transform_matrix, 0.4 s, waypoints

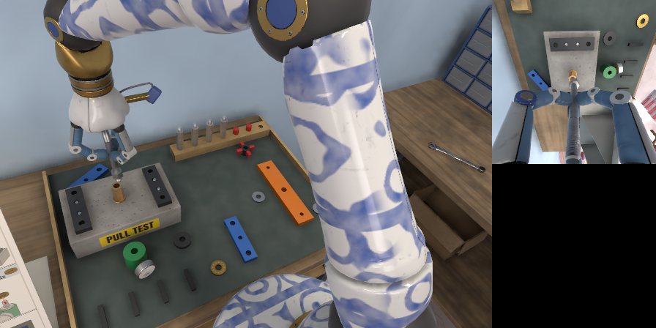R 519 194 982, -1 -1 -100, -86 51 1, 6, tips 0 -11 132, 9 6 132, -10 5 132. Base. Camera 42 229 1453, 56 -40 -73, -47 -88 11
matrix: -0.513 -0.858 -0.013 0.519 -0.858 0.513 -0.006 0.194 0.012 0.008 -1.000 0.982; gripper: 0.006; thumb: 0.000 -0.011 0.132; index: 0.009 0.006 0.132; middle: -0.010 0.005 0.132
base: 0.000 0.000 0.000

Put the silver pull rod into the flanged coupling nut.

matrix: -0.513 -0.858 -0.013 0.519 -0.858 0.513 0.001 0.197 0.005 0.012 -1.000 0.981; gripper: 0.000; thumb: 0.000 -0.004 0.127; index: -0.003 -0.001 0.122; middle: 0.001 -0.001 0.124
